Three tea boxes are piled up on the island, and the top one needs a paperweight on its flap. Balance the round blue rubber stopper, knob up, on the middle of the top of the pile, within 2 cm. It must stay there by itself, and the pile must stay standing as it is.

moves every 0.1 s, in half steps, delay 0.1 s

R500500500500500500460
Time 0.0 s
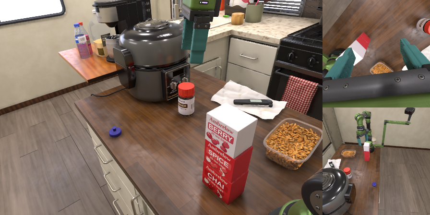C534 R515547370488599496491503600094e561502306

R491510505500502502460
R476524511502504504460
R457544519501506506460
R442560527503510510473
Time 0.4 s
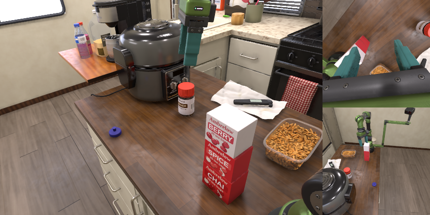C534 R510552373485599497494502600057e560502309

R434570530503512512500
R432572530505512513500
R434572532505514513500
R434572532504514515500
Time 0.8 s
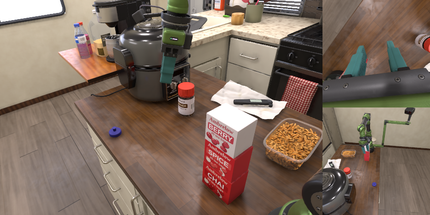C534 R495568380476597501504500600044e554504316

R432572532504514517500
R432572532504514517500
R434574532506516517500
R434574532506516517500
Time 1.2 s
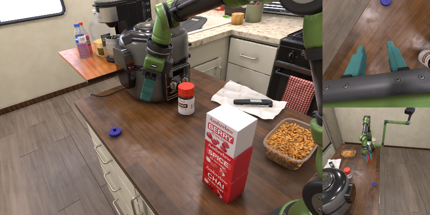C534 R480584387466594507515498599044e547509324

R433574534506518517500
R435572535506518519500
R435572535506520521500
R435574535505520523500
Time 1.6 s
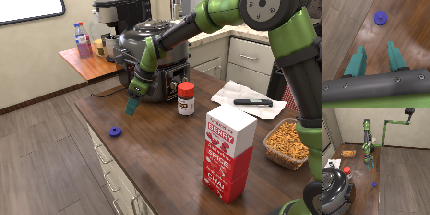C534 R466601394455588516529498596044e538516333

R436574533507522523500
R439572535507524523500
R446566530506518519500
R456558527505510511500
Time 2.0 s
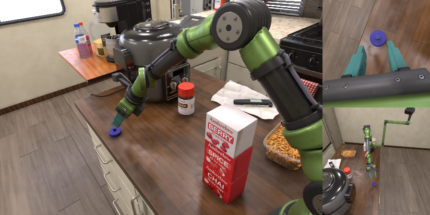C534 R453617401445579526543500590044e531526342

R463546520
R470534515
R482524512
R489516505
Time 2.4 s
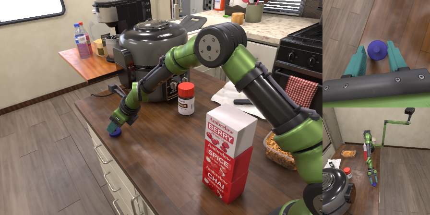C534 R446625404444578528545500590044e525534346

R494508501
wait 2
R500500500500500500460
R500500500500500500460
R500500500500500500460
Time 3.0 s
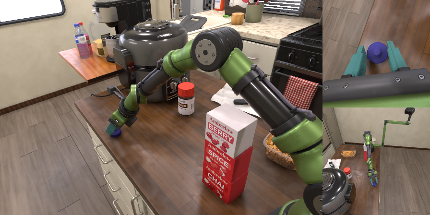C534 R446626404444578528545500590044e525535346

R500500500500500500460
hold
hold
hold
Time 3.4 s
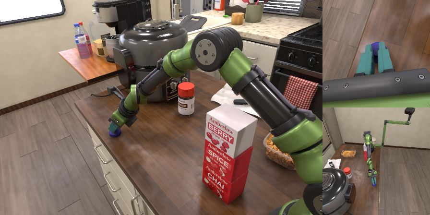C534 R446626404444578528545500590012e525535346

R500488500
R500468500
R500444502
R500424500
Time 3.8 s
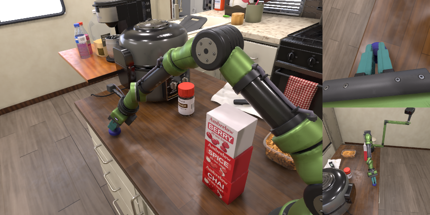C534 R446621404444578528545500590012e525532344

R500424500e511468475
R500440502
R500464500
hold
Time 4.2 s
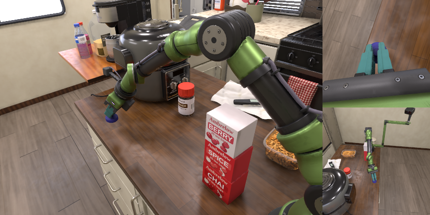C534 R446607405444578528544499590012e527526339

R500500500
hold
hold
R502486498500502500500
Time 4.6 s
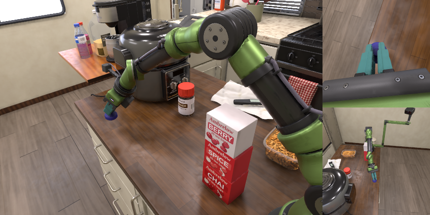C534 R446606404444578528545500590012e527526339

R507466495
R515442490500504500500
R526420483498506500500
R535410474498506500500
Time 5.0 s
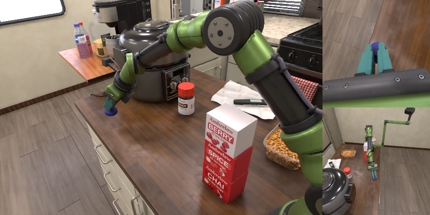C534 R448596403445578530547500588012e530520332

R542414469500508498500
R548422466500508498500
R555428460498506500500
R562434457498506500500
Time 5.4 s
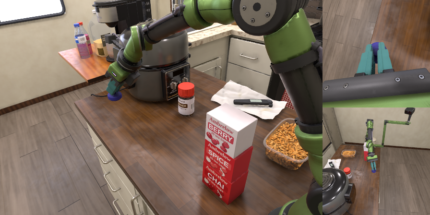C534 R458578396447578533552500586012e540509320

R566440454498508498500
R568446450498508498500
R573450448500508498500
R575458445500506498500
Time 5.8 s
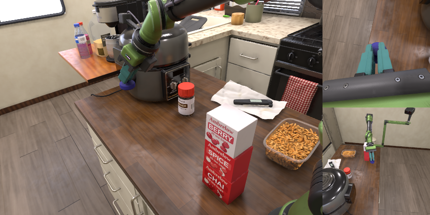C534 R473565385449578535557500582012e556503307

R575464445498506498500
R577468445498508498500
R579472443498508498500
R582478441498508498500
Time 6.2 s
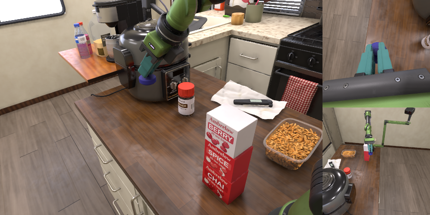C534 R490557373451579538561500579012e574502294

R582484441498508498500
R582490439498508498500
R582496439498508498500
R582502441500508498500e551542413
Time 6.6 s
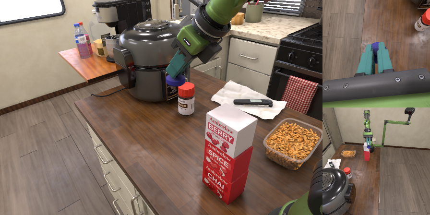C534 R509553360454579540566500575012e591508279

R582508441500508498500e532548401
R575518447498510498500e523552408
R564526453498510498500
R551532464498508498500
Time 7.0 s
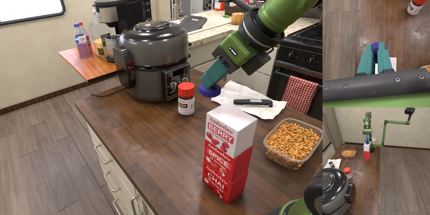C534 R526556348457579543571500570012e598519260

R535534474
R522532485e499520472
R511526493e488510478
R504518497e491504489
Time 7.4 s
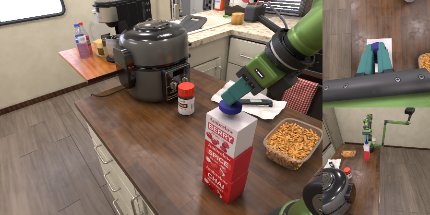C534 R533563343459580544573500568012e599524253

R500510498
R500504500
R500502500
hold
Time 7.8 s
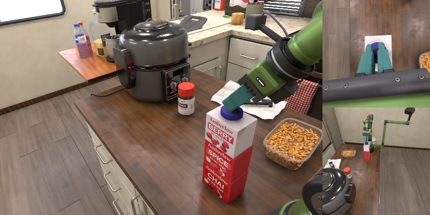C534 R533565343459580544573500569012e599525252

hold
R500502500500500500528
hold
hold
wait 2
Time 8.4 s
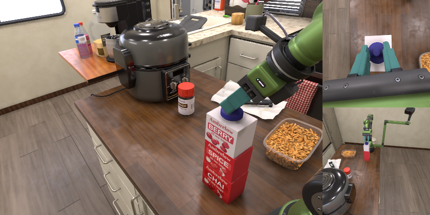C534 R533565343459580544573500569040e599525252

hold
R502494500
R504476497
R507452493
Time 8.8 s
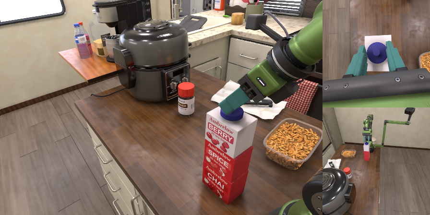C534 R534563342459580544573500568040e599525252

R512426485
R517410480e504502500
R516418482e505500505
R514438486e503498504
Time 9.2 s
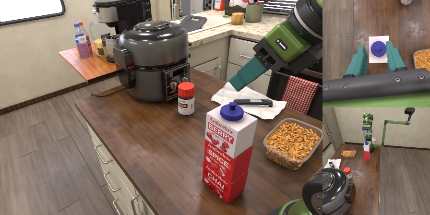C534 R537545339459580544573500568040e600526251

R509468491
R502490496
hold
hold
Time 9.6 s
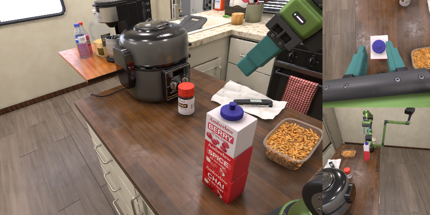C534 R538541337459580544573500569040e600526252

hold
hold
hold
hold
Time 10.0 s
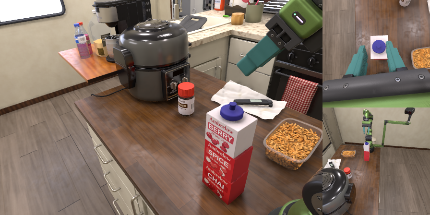C534 R538541337459580544573500569040e600526252

hold
hold
hold
hold
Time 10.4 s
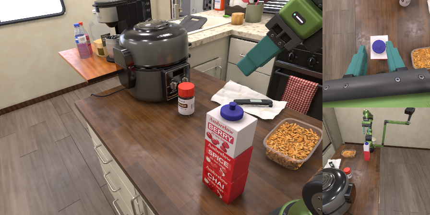C534 R538541337459580544573500569040e600526252

done
